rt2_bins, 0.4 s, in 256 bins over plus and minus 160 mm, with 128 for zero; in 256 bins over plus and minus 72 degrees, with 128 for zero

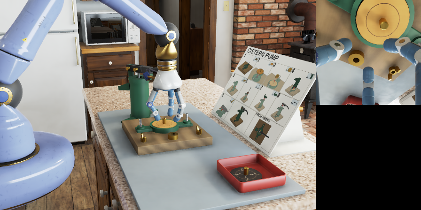R 530 65 1009, 1 -1 -100, 100 0 1, 49, tips 0 -34 146, 27 16 147, -27 16 147. Base. Camera 193 -940 1377, 28 91 -30, 96 -29 -2

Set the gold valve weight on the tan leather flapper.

0 127 96 113 128 129 128 148 128 128 128 128 128 128 127 128 128 128 128 128
